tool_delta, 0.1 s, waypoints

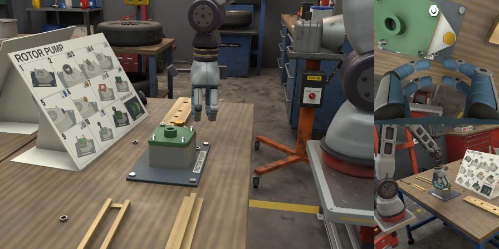R 42 312 894, -2 100 0, -6 0 100, 20, tips 19 -18 131, 18 18 131, -18 17 130, -18 -17 130. Base. Camera 405, 0 34 94, 100 -1 0

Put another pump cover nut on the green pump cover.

R480501514500500498499i500500500m500500500r500500500 B500500500
